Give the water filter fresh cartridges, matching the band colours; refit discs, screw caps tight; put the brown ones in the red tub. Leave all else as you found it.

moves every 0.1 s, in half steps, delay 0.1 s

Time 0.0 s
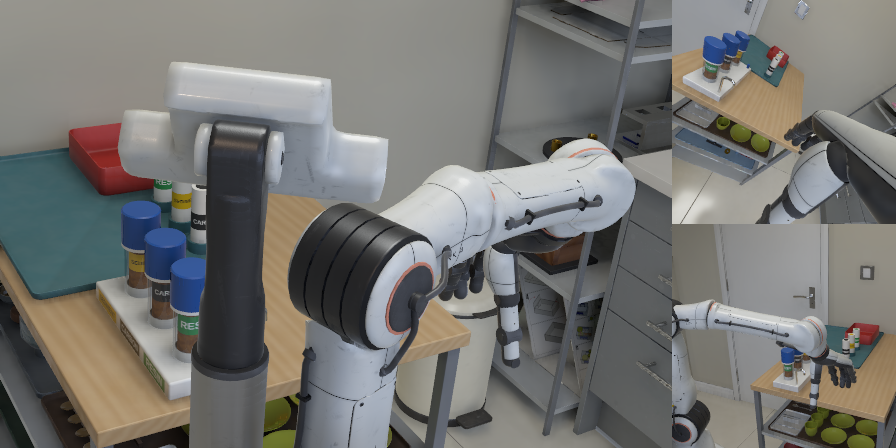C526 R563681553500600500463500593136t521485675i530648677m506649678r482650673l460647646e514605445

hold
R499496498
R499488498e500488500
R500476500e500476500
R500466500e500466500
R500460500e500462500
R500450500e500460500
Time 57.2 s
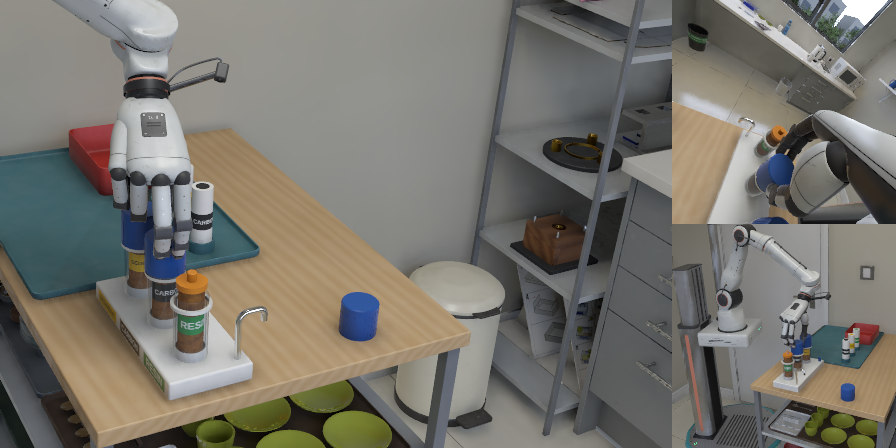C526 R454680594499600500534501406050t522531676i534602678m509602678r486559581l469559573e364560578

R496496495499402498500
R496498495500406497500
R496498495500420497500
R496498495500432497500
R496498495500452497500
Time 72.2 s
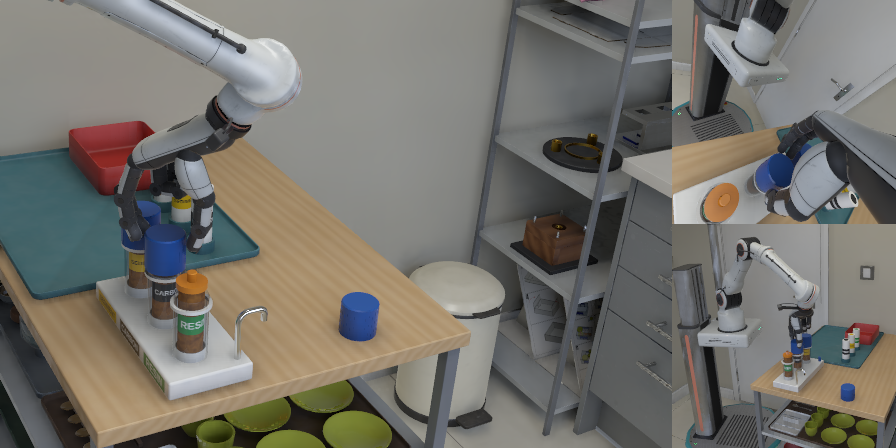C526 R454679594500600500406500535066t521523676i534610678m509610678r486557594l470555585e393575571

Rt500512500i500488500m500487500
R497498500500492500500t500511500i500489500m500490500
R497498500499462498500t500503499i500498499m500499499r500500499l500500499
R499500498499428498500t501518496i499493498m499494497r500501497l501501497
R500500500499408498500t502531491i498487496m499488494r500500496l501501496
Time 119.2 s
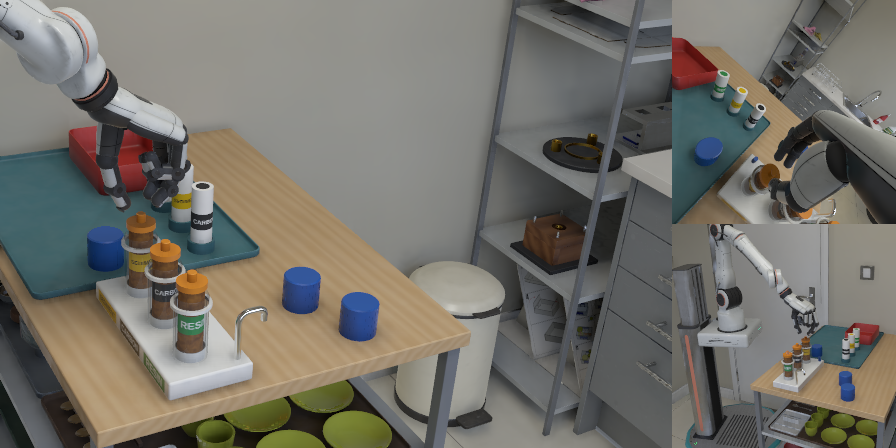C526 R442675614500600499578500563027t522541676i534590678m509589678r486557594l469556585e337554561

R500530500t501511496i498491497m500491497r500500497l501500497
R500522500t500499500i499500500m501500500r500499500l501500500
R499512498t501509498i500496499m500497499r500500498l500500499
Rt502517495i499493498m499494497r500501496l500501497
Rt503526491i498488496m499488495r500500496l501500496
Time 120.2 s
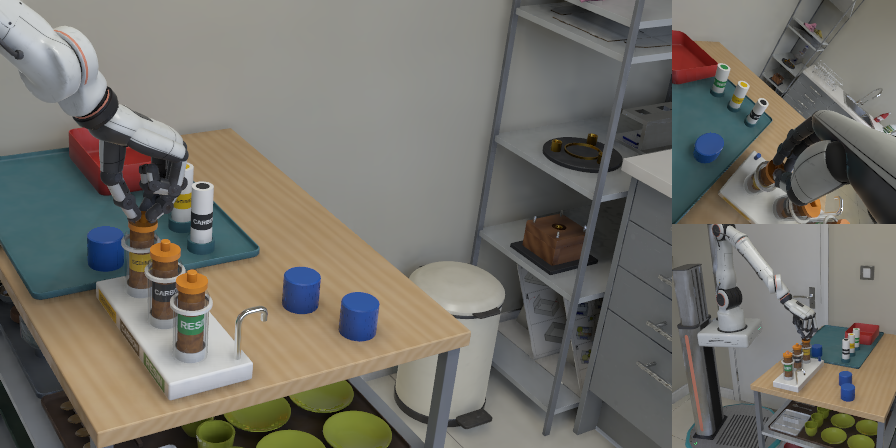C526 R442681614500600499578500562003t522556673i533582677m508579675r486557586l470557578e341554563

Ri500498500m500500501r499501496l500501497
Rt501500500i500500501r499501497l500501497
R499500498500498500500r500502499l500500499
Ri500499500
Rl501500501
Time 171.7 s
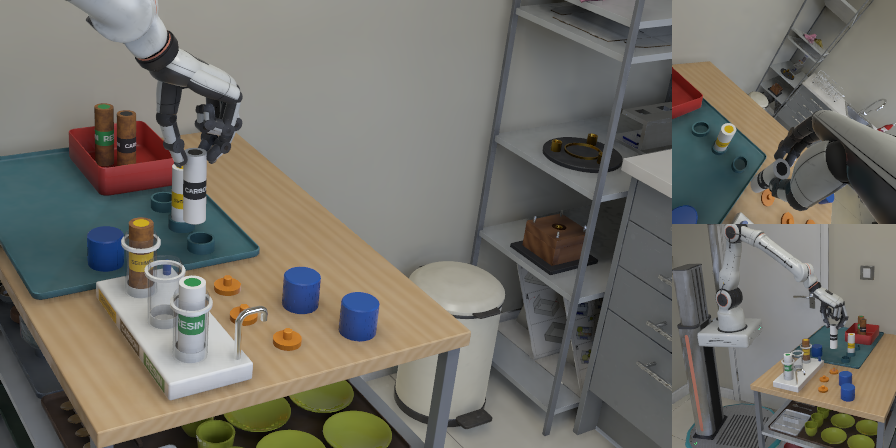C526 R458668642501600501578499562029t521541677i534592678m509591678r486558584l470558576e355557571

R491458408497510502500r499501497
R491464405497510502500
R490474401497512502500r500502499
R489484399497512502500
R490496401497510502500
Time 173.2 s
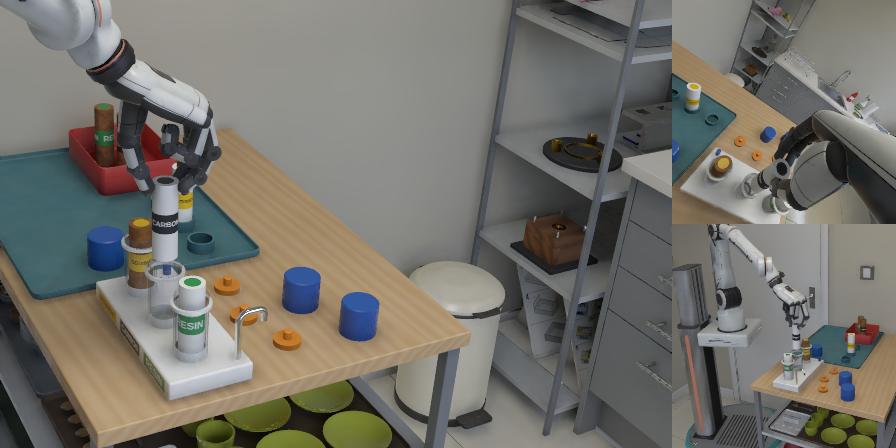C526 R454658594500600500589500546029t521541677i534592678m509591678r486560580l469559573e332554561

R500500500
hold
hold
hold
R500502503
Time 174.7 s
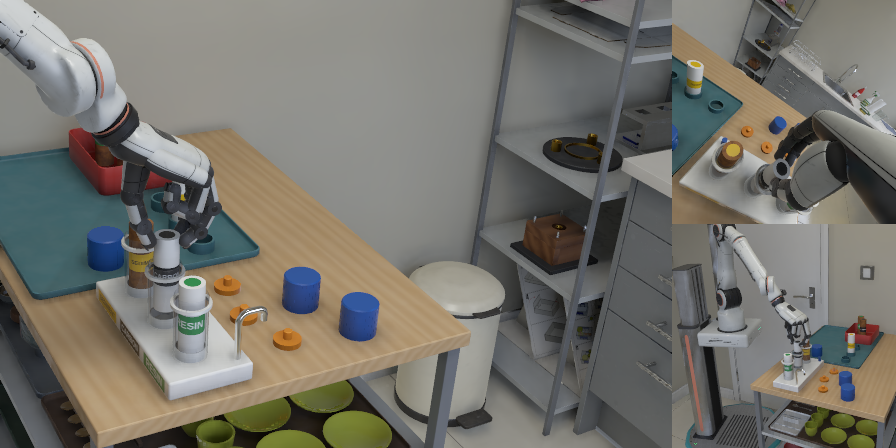C526 R454681594499600500589501546029t521541677i534591678m509591678r486561580l469559573e345555563

R500522500
R500512500
hold
hold
R497502500t501509498i499495499m500496499
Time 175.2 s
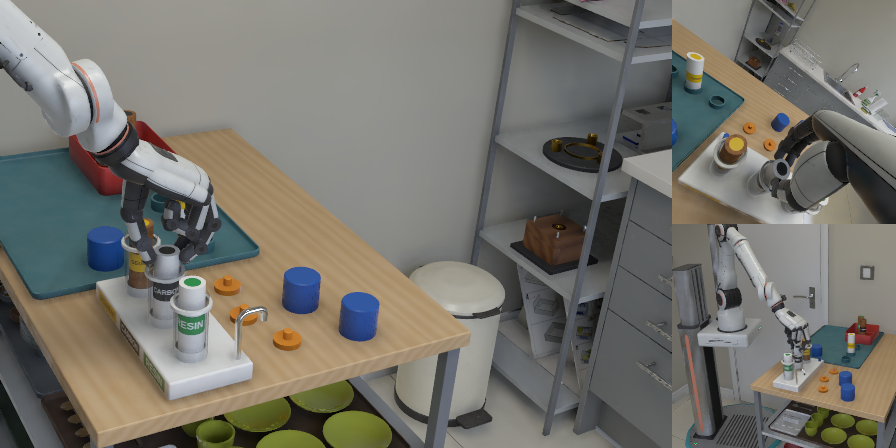C526 R454687594499600500589500546029t521541676i534591678m509591677r485561580l469559573e349555563

Rt500503500i500498500m500499500
R500500500500498500500t500499500i500501500m500501500
Rt500499500i500501500m500501500
R500502500500498500500t500499500i500502500m500502500
R497496500t500498500i500503500m500503500
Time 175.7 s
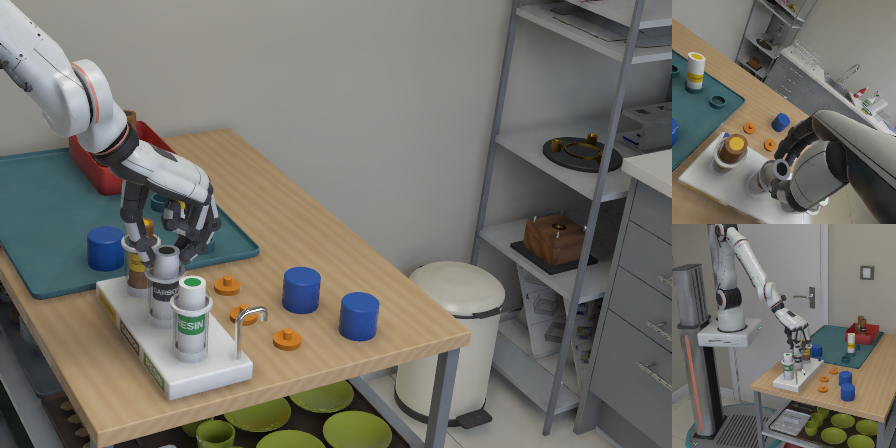C526 R454687594499600500588500547032t521539677i534592678m509592678r485561579l469559573e349555563

R497476500t500494500i500506500m500506500r500499502l500499502
R495458504t500491500i500509500m500509500l500500504
R485450522500494500500t500494500m500507500r500497508l500499505
R471456546500484500500r500498505l502496505
R460478568500480500500r501496506l501497506
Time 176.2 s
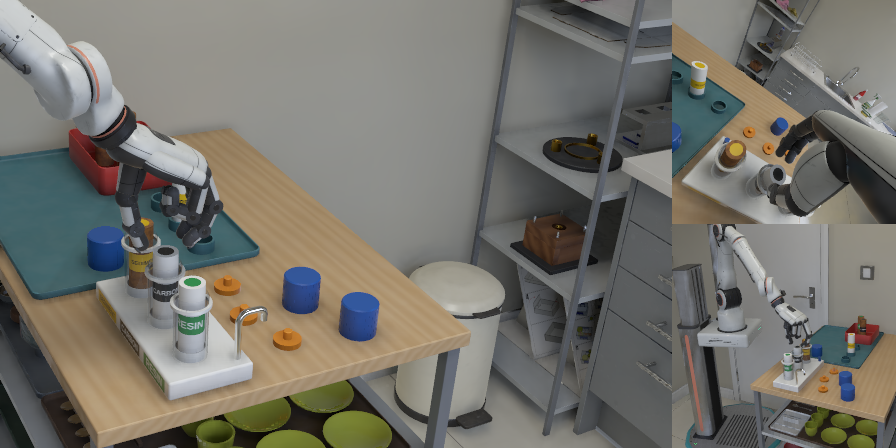C526 R453680596500600500587500549049t521531677i534601678m509601678r485559583l468559576e343554562

R453506576500480500500i499500500r501498505l501500504
R458516566500484500500l500501504
R470512549501490502500r500500503l501500503
R484504525501494502500r499501502
Rr499501502
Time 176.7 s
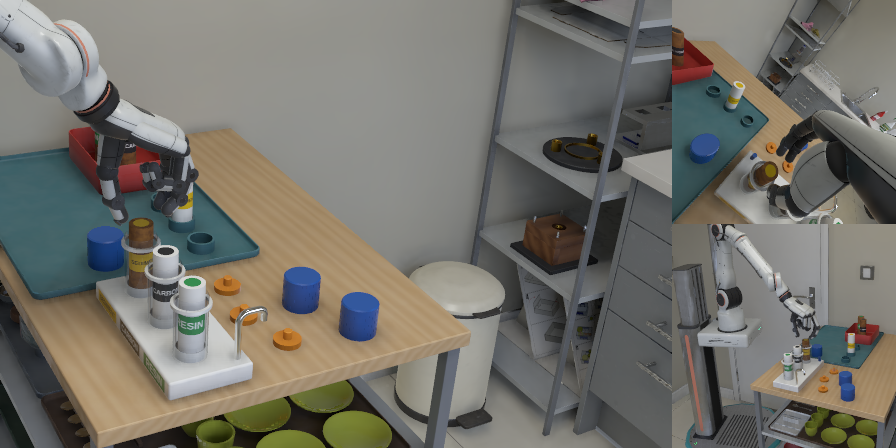C526 R443679613500600499579500562050t521531677i533602678m509602678r487556591l469556583e339554562

hold
Rr500501501
R500502500
R502518499
R500532497
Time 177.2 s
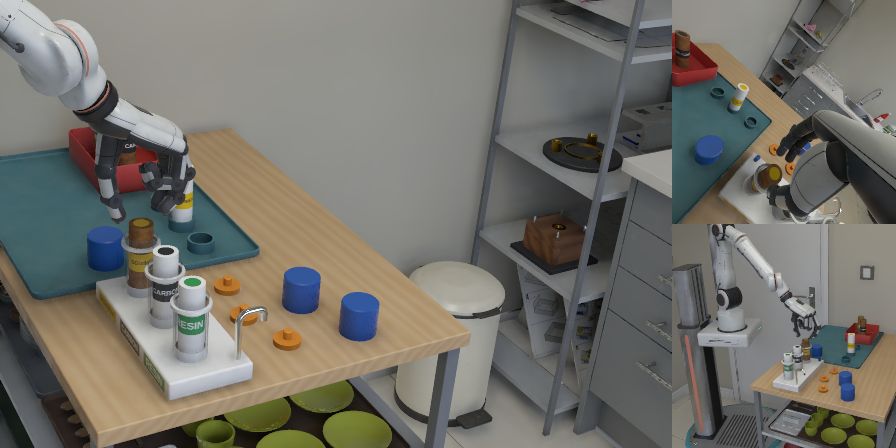C526 R442679614500600500578500562050t521531677i533602678m509602678r486557593l470556584e340554562

R500534497
R500528500
R500514500
hold
hold
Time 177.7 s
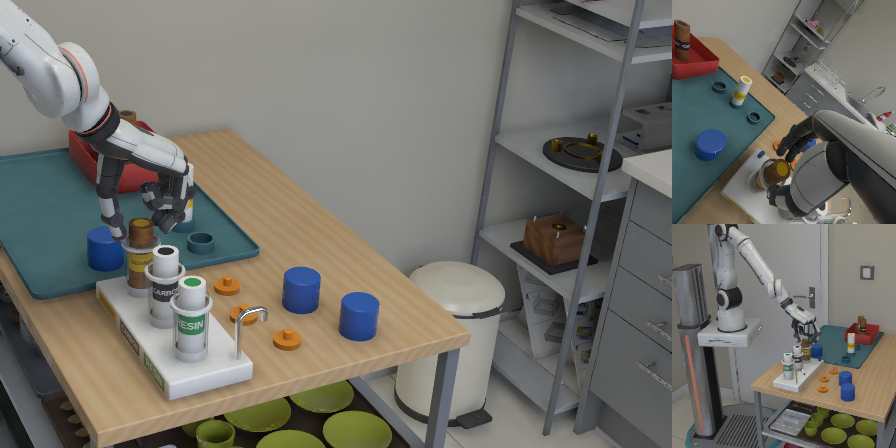C526 R442687614500600499578501563050t521531677i533602678m509602678r486557593l470556584e345555564

hold
Rt500503500i500497500m500497500
Rt500509500i500491500m500492500
R500500500501498502500t500512500i500487500m500488500
Rt500512500i500488500m500488500
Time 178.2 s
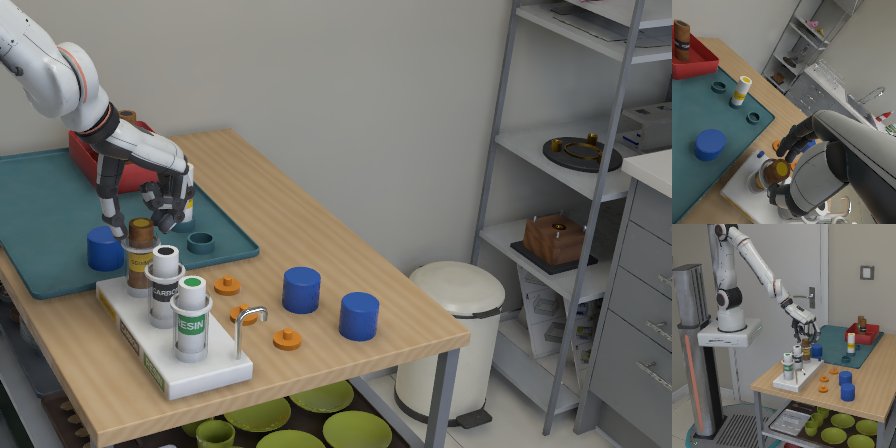C526 R442687614500600500578500562044t521534677i533599678m509599678r486557593l470556584e345555564

Rt500502499i500498499m500499499
R497496500t501505498i500498498m500498498r500500498l500500498
R496478498t502510497i499496498m499496498r500500496l501500496
R499454498t501507498i499496499m500497499r500500496
R500426497499498498500t501507498m500497499r500500496l501501496
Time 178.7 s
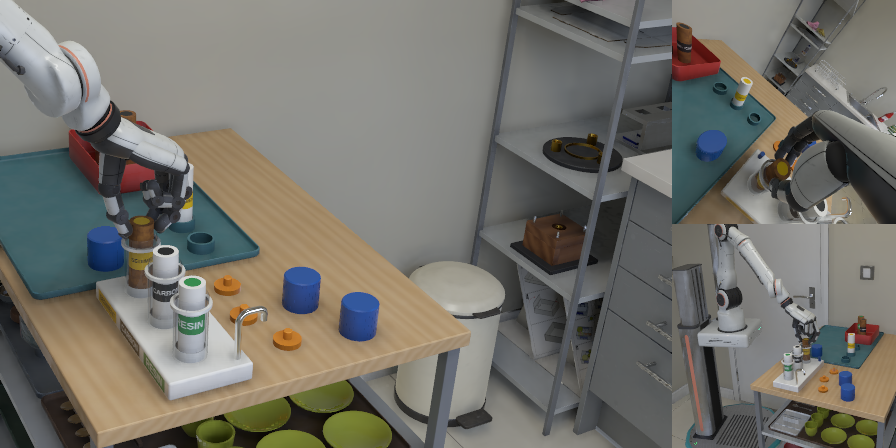C526 R442685614499600500578501563030t521541676i534592678m509592677r486557591l470556582e344554564

R499406498500494500500t501508498i499495499r500500496l501501496
R499396498500492500500t501510498i499494499m500496499r500501496
R498400504498490501500r500501496l500501497
R496422534498490501500t501510498m500495499r500501496l500501497
R492454567500490503500t501511497i499493498r499501496l500501497
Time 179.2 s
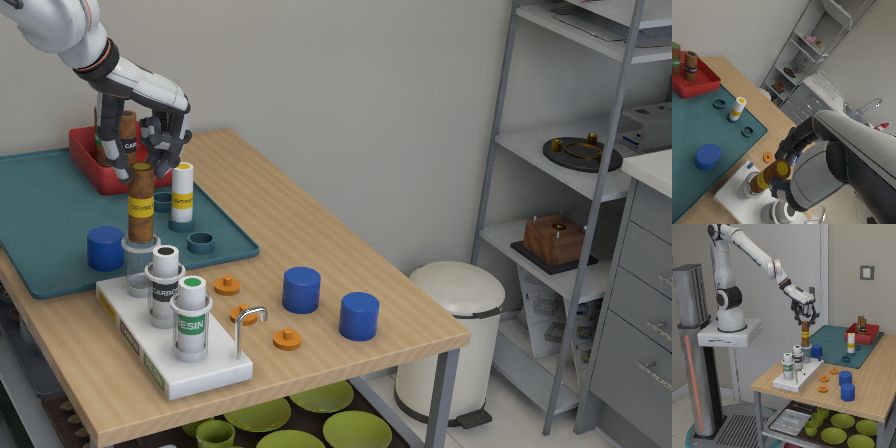C526 R442661615501600500574499567029t522542676i533592678m509592678r486557585l470557577e330554559

R488484591500490503500
R488504601500490500500r499502498l500501498
R487514602502490499500
R486516601503490500500
R486518601503490500500t500511498r500502498
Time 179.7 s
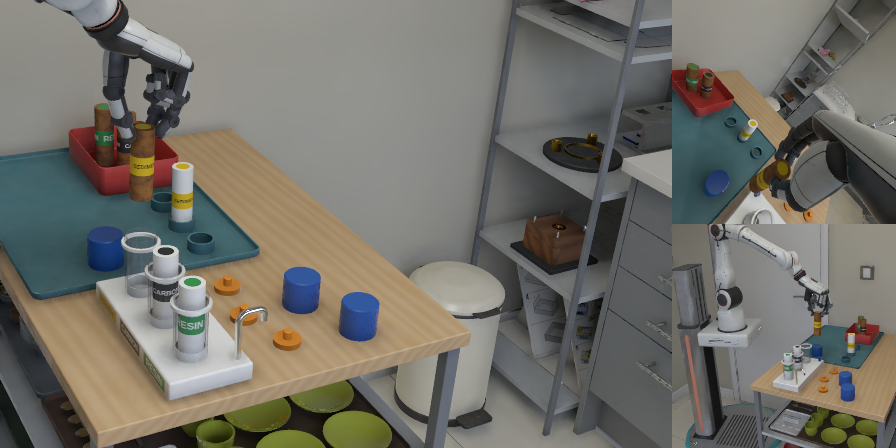C526 R439657638500600499567501574029t522541676i533592678m509592678r486559581l469559573e338554562

R485518604503490500500
R485518604504490499500
R486516601504490499500
R486516601504490499500
R485518604504490499500
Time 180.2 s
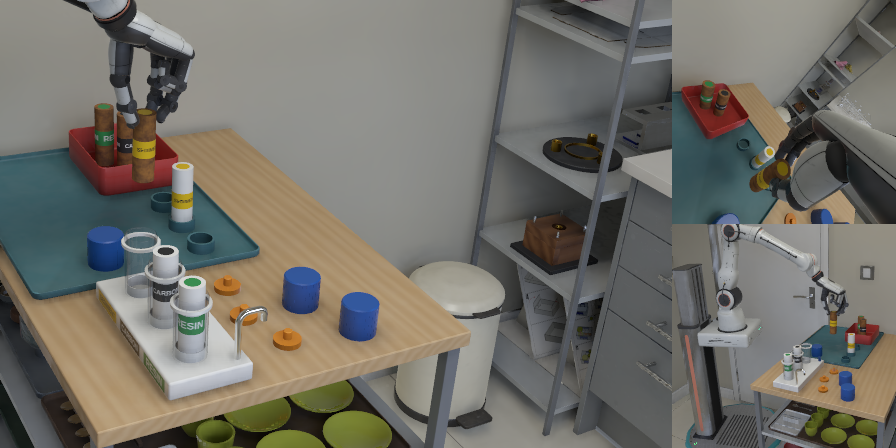C526 R436662666500600498560502580029t521541676i533591678m509592678r486561579l469559573e350556573

R486518601504492499500
R486516601504490499500
R486516601503490500500
R487516600503490500500
R486518601504490499500
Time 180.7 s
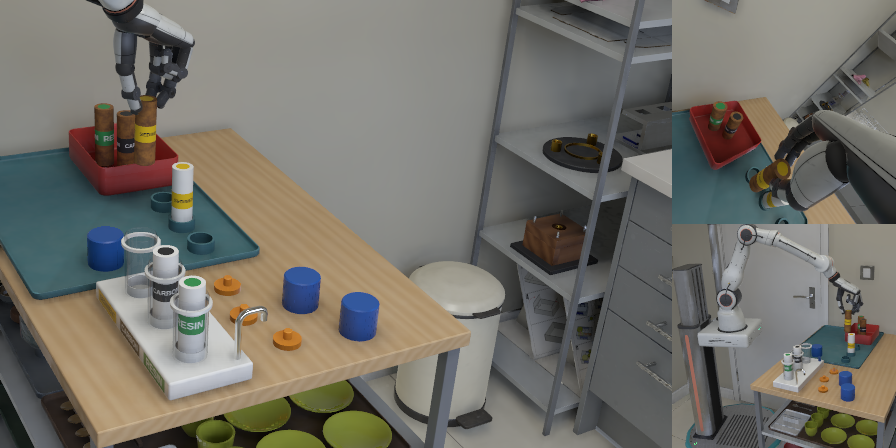C526 R432668695499600498552502585029t521541676i533591678m509592678r486561579l469559573e360562590

R486516601504492499500
R486516598504492499500
R488516591504492499500
R490512574504494499500
R492506555
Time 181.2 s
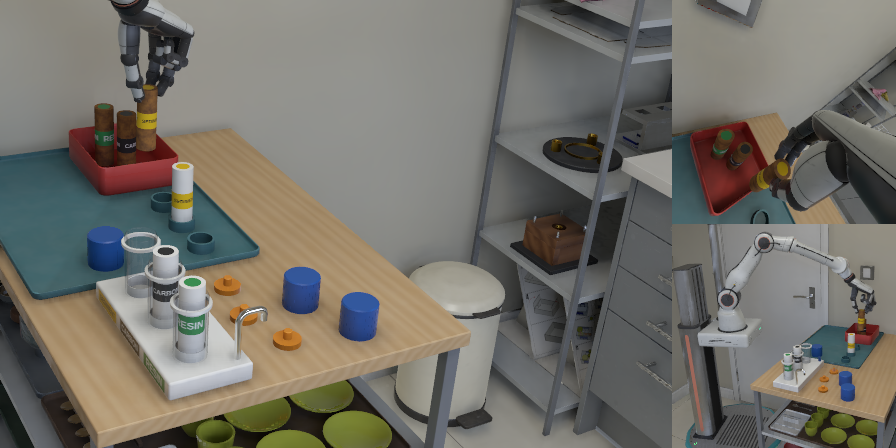C526 R428673722499600498545502589029t521541676i533591678m509592678r486561579l469559573e366574608

R497502528
hold
hold
hold
R500496497
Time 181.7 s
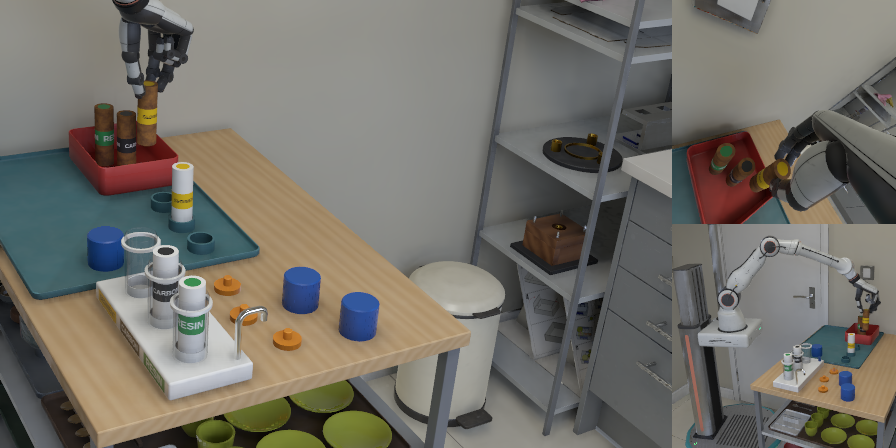C526 R427675730500600499544501590029t521541676i533591678m509592678r486561579l469559573e367578613

hold
R500494497
R502494496
hold
hold
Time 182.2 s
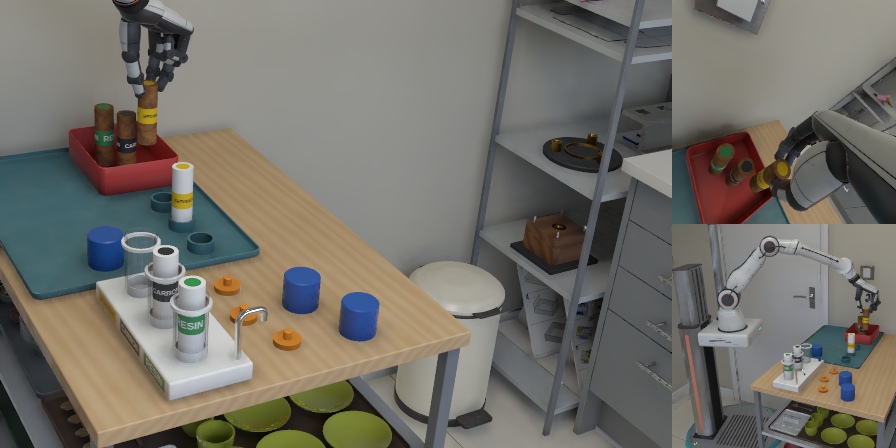C526 R427674730500600500544500590029t521541676i533591678m509592678r486561579l469559573e367577613

hold
R499518496
R499542496
R498564497
R498568497t502511497i500494499m499495498
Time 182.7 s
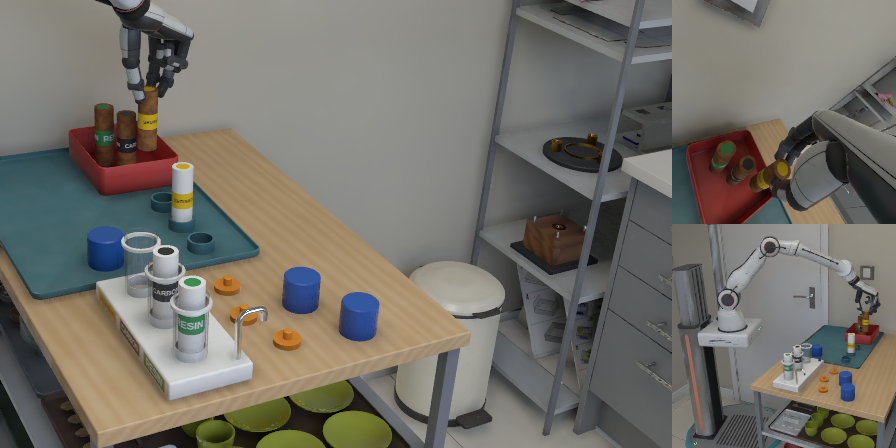C526 R427679730500600500544500590029t521541676i533591678m509592678r486561579l469559573e368578614

R498556497
R500534497
R500514497
hold
R500498497
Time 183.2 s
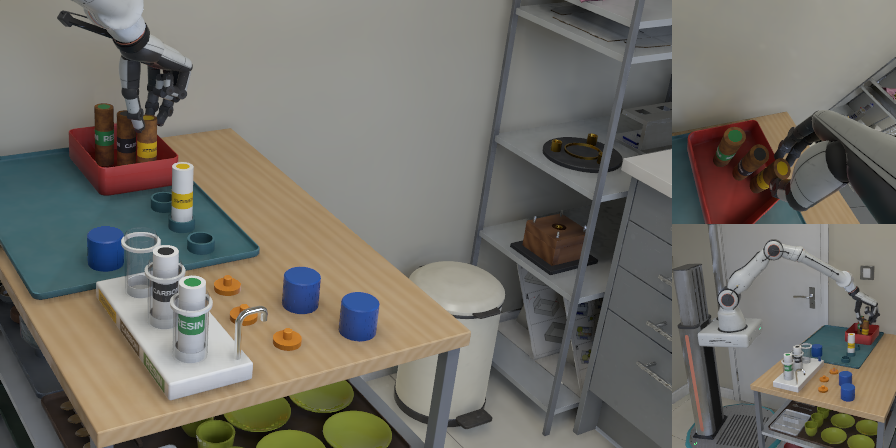C526 R427692730500600500544501590029t522542676i534592678m508592678r486561579l469559573e370582617

hold
hold
hold
Rt500505499i499497499m500497499
Rt500499500i500499500m500499500
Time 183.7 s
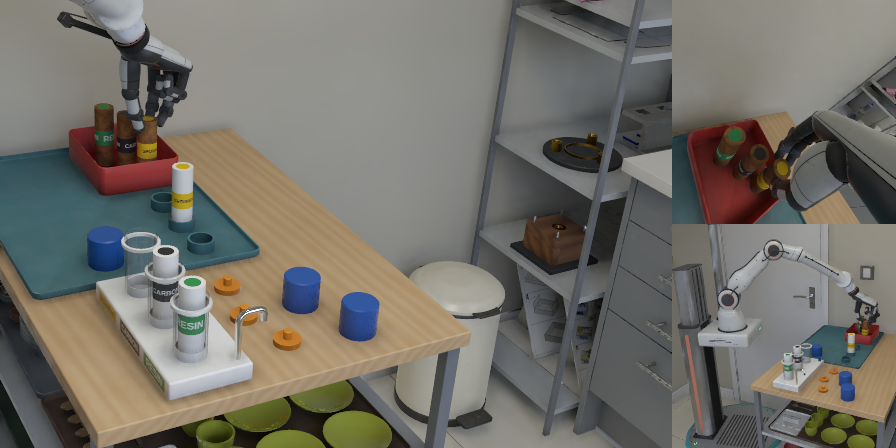C526 R427692730500600500544500590029t522542676i534592678m508592678r486561579l469559573e370582617

Ri500501500m500501500
R500498497500502500500t500499500i500502500m500502500
Rt500499500i500503500m500503500
R500494497t500498500i500503500m500503500
R500478497t500492500i500509500m500508500r500500504l500499502
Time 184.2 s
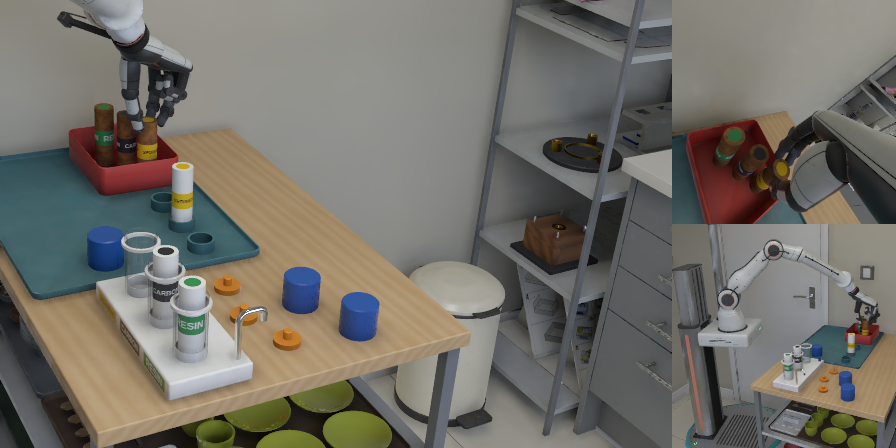C526 R427692730500600500545500589033t521539676i534594678m508594678r486561579l469559573e370582617

R501458494500502500500t500491500i500509500m500508500r500498505l501497508
R507442479500506500500r500497510l500499506
R516438462500510500500l500499503
R527464438500512500500r500500505l500500502
R536494417500512500500r500500503l501500502
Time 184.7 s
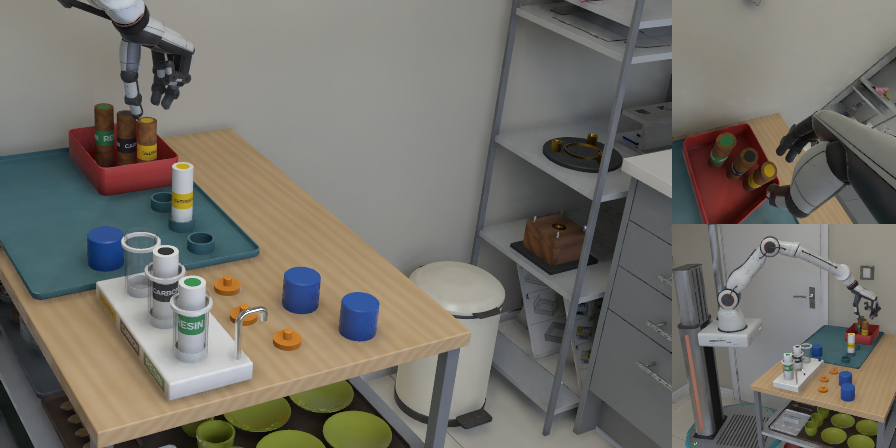C526 R429681726500600500549500587052t521530676i534604678m509603678r486558589l469557579e367577612

R542510408498514501500r500500503l501500502
R541510411498514501500l500500502
R541512411498514501500i499499499r500499502l500500502
R540514409498514501500l500500502
R540512412497514500500
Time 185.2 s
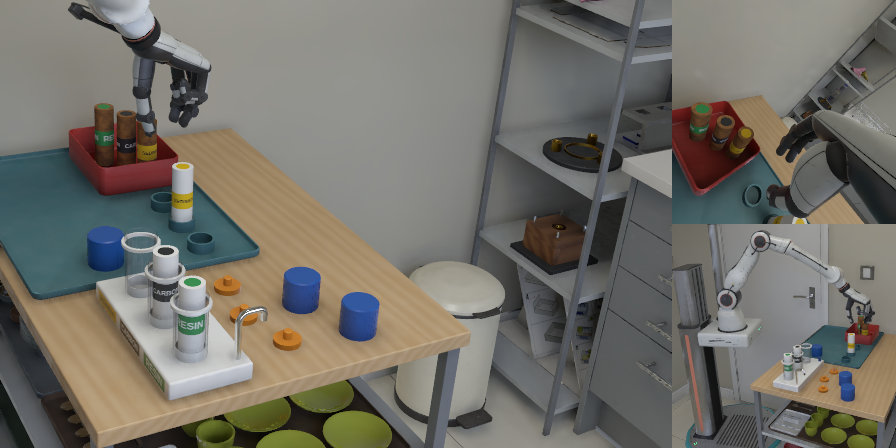C526 R440682703500600501560500580052t521530676i534603678m509603678r486558593l469557582e367569600

R538510419497514500500l501499501
R529510434497510500500l501499501
R521506453499506498500
R510502477499504498500
R503500490l500500501
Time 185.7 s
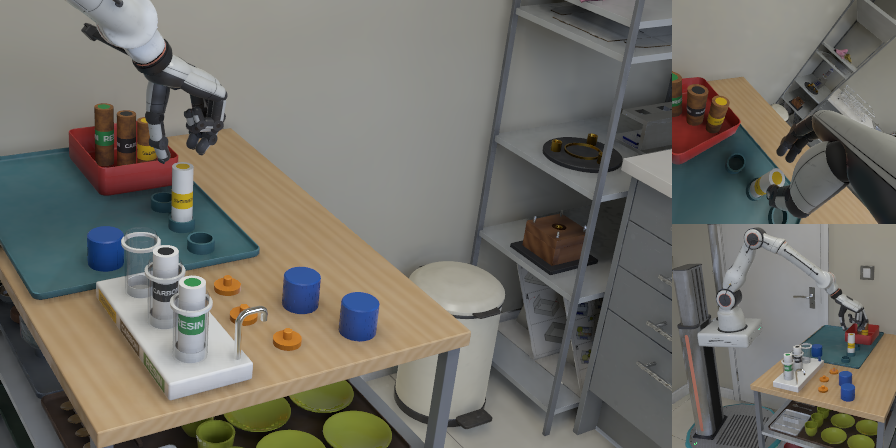C526 R449685684500600501568500574052t521530676i533603678m509603678r486557594l470556584e368566593

hold
hold
hold
hold
R499500498
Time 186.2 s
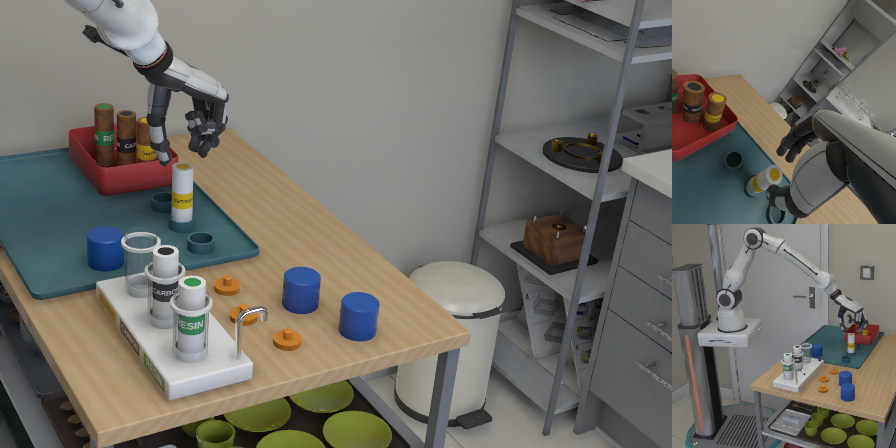C526 R449685683500600500568500573052t521530676i533603678m509603678r486557594l469556585e368566593

R497500500
hold
hold
hold
R501516494t500501500i500501500
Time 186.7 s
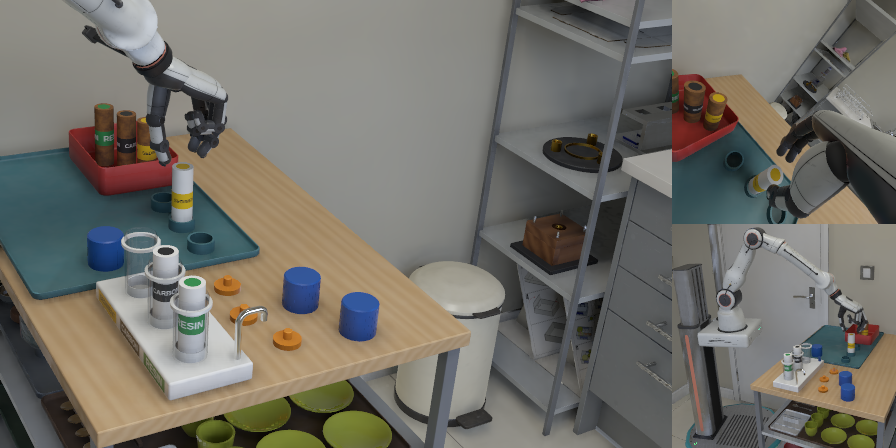C526 R449686683500600500568500573052t521530676i533603678m509603678r486557594l469556585e368566593

R504532492t501507499i500498500m500497499r500501499l501500499
R502536493t500502500i500499500m500499500r500501500l501500500
R500526497t500505499m500497499l500500499
R499514498t500511498i500495499m500494498r500500496l500500497
Rt500501500i500501500m501500500r500499500l500499500
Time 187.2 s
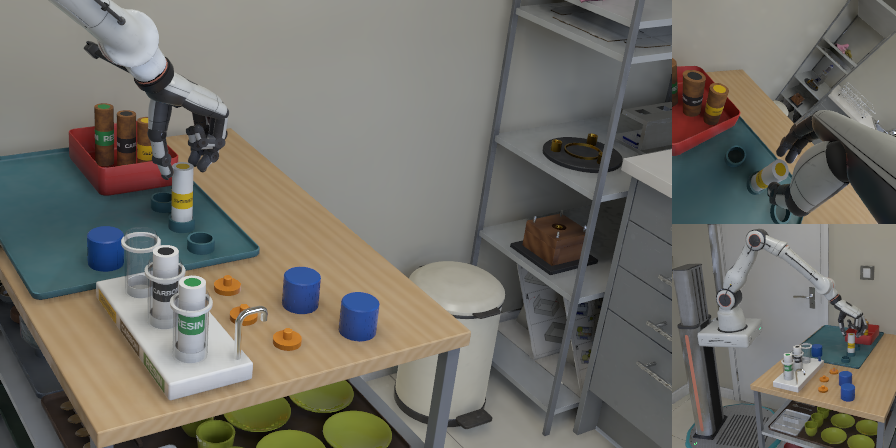C526 R450693682500600500568500573047t522534676i533602678m508601677r486558594l470556584e370568595

Rt500495501i500500501r500500501
Rm500504502l500500502
hold
Rt500505500i500496500m500495500
R499498498500498500500t500512500i500490500m500489500
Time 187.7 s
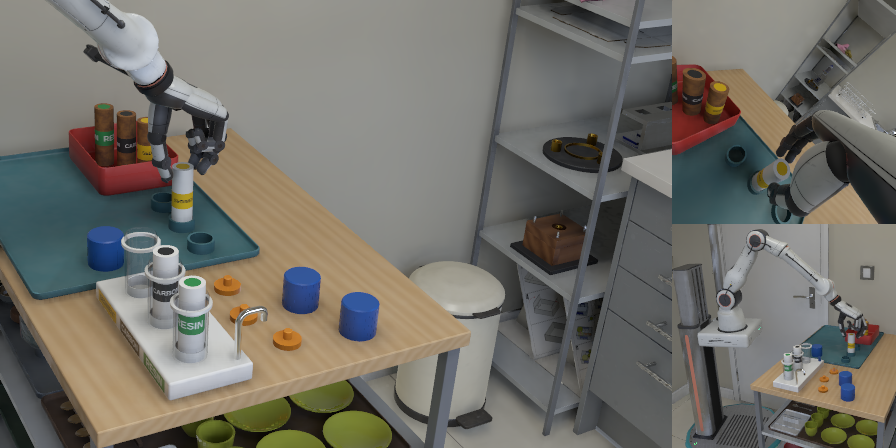C526 R450693682500600500568500573048t521532676i533601678m509601678r486557594l470555584e371568595

Rt500512500i500487500m500488500
Rt499500500i500498500m500499500
Rt500503499i500499499m500499499r500500498l501500499
R499498498500498500500t501510497i500498498m500498498r500500496l501501496
R499486498t501512497i499494498m500495498r500500496
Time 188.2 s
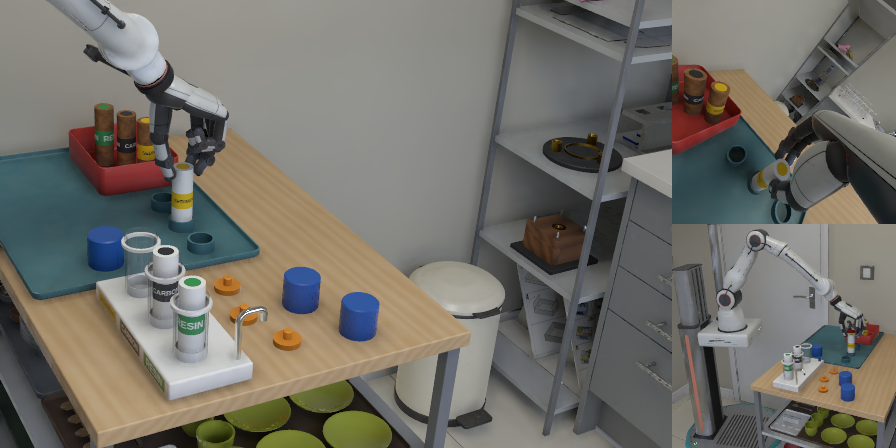C526 R450693682500600500568500573033t521539677i533593678m509593678r486557593l470556584e371568595

R500462497500502500500t501510498r500500496l501501496
R499438486500504500500i499493499m500494498r500500496l501501497
R494420464500506500500r500500496l501501497
R491420438500506500500t501510498r499501496l500501497
R490436416501506502500r499501496l500500497
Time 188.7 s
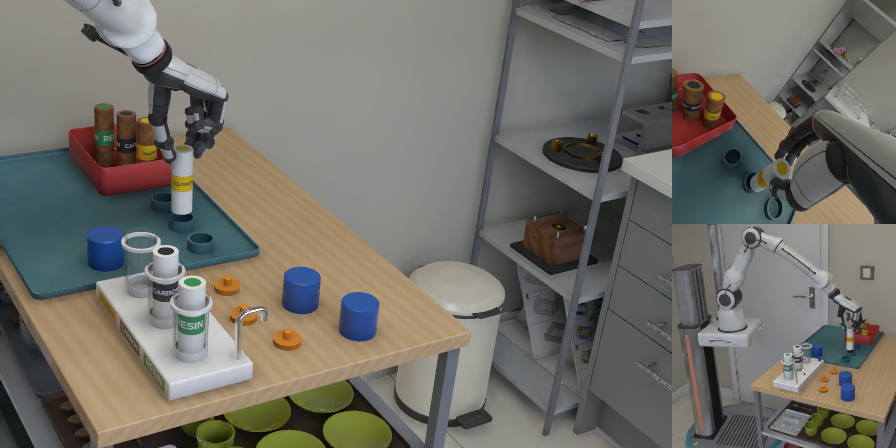C526 R449682679500600500569500572029t521541676i534592678m509592677r486557587l470557578e365564589

R488448402500506503500r500501496l500501497
R489452399498504501500
R487452398498504501500t501511497r500501497l500501497
R487452398497506502500
R488454395497506502500r499502498
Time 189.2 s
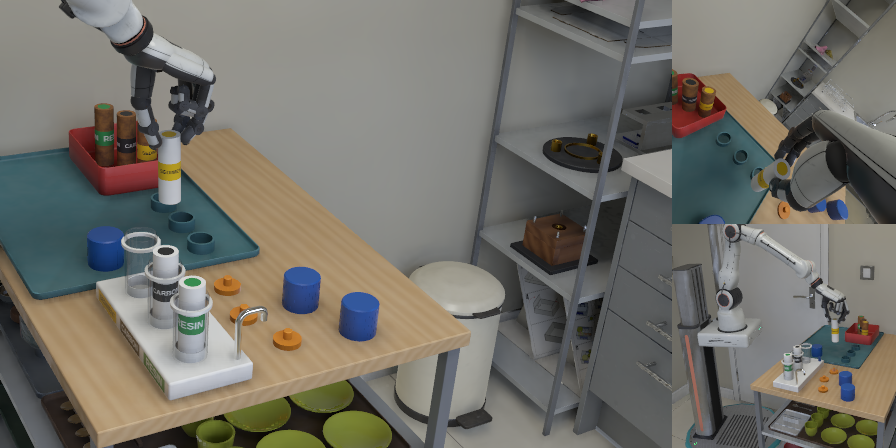C526 R446666654501600502573498568029t521541676i534592678m509592677r486558582l470559574e350556571

R488460395497506502500
R487472393497506502500
R488484392496506501500
R488496402496504501500
R491504425497504502500
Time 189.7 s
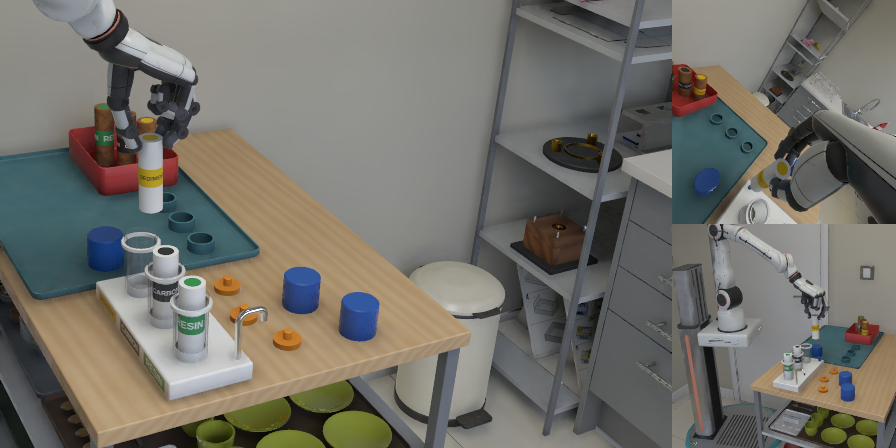C526 R443657625501600501577499564029t521541676i534592678m509592677r486560580l469559572e333554560

R495508453
R498504478
hold
hold
hold
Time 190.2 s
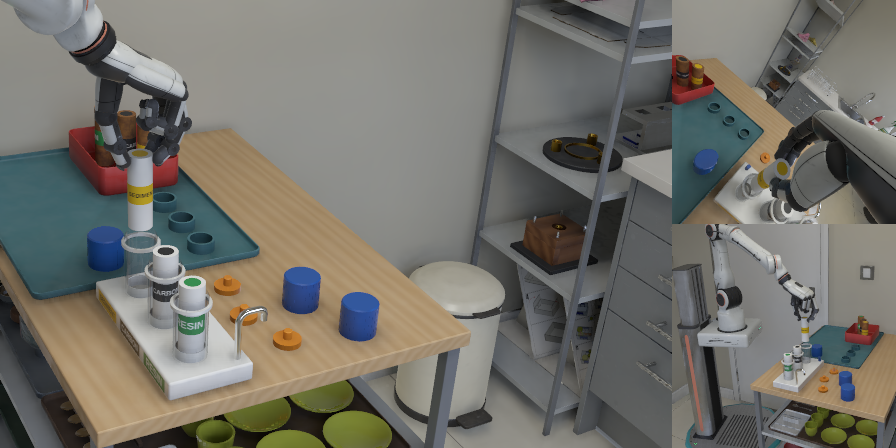C526 R442658614500600501578500562029t521541676i534592678m509592677r486560580l469559572e328554558

hold
R502500499
hold
hold
hold
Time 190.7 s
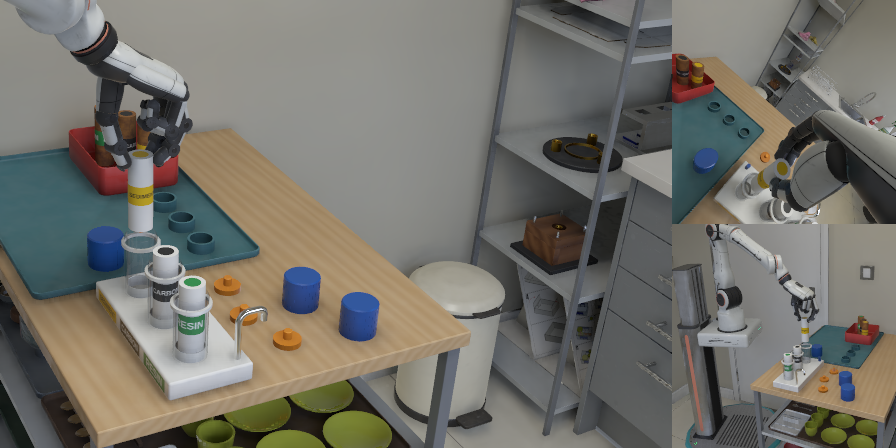C526 R442658614499600500578500562029t521541676i534592678m509592677r486560580l469559572e329554559

R501504502
R501512504
R500524503
R500538500
R500554500
